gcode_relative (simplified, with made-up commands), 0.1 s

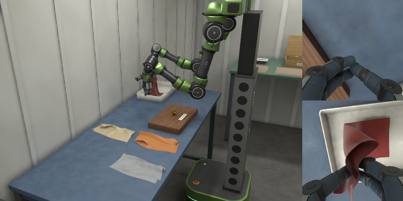R 581 3 1015, 0 0 -100, 0 -100 0, 0, tips 0 -4 143, 12 6 145, -12 7 145. L 484 309 1021, -1 1 -100, 80 -59 -2, 0, tips 0 4 145, 12 -4 147, -12 -4 147. Base. Camera -290 1911 1690, 39 -84 -38, -91 -42 -1

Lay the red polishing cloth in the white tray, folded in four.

T1 G91 G1 X-0.4 Y5.2 Z-4.4
T2 G91 G1 X0.0 Y0.0 Z0.0 A0.0 B0.0 C0.0 S0.3
